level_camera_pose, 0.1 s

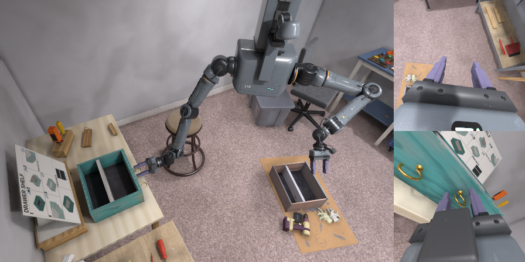R -295 1267 851, -87 0 -49, -27 -84 48, 47. L 738 1105 776, 7 77 -64, -99 0 -11, 60. Base. Camera 2222, 4 72 69, 100 -5 0
R426817463413500451473416548047 L685776444507577436401500489060 B500500500

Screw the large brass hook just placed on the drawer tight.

R426817463413500451494401510047
